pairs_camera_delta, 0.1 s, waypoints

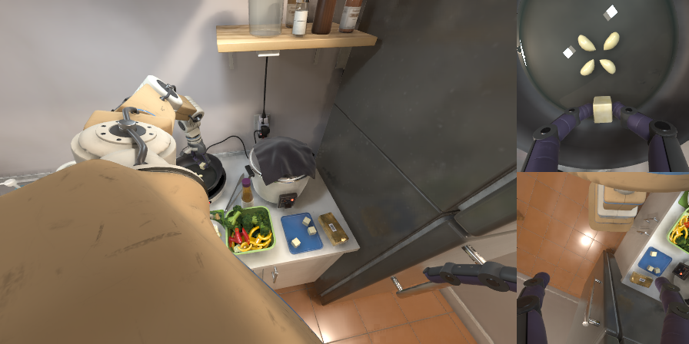R 251 162 163, 0 68 73, -58 -59 56, 126, tips 0 -74 146, 0 74 147. L -273 -35 863, 0 69 73, -88 -34 32, 18, tips 0 17 146, 0 -17 146. Base. Head 54 47. Camera 703, 0 -68 -73

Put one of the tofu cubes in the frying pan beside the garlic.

R: position x=-1 y=+0 z=+0 rotation rx=+0.1 ry=+0.0 rz=+0.0 index index_x=+0 index_y=+0 index_z=+0 | L: position x=+2 y=+9 z=+9 rotation rx=+0.4 ry=+0.0 rz=+0.1 grip=-15 thumb thumb_x=+0 thumb_y=-4 thumb_z=-1 index index_x=+0 index_y=+5 index_z=-2 | base forward=+0 left=+0 turn_left=+0.0 | head pan=-0.6 tilt=-0.8
